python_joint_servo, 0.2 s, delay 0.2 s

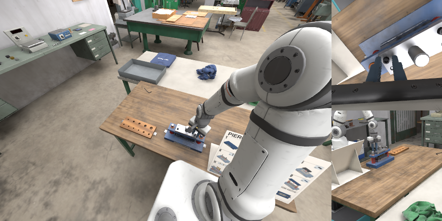R joints -27 16 141 0 24 -131, 350 147 140, -1 0 -100, 38 93 -1, 21. Torso joints 582. Base. Camera -8 182 766, 56 26 -79, 42 -91 0
arm.servo_j([-0.466, 0.271, 2.455, 0.005, 0.425, -2.295])
arm.gripper.move(0.021)
torso.move(0.582)
base.move(0.000, 0.000, 0.000)

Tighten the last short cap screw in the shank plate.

arm.servo_j([-0.470, 0.273, 2.455, -0.008, 0.424, -2.861])
arm.gripper.move(0.000)
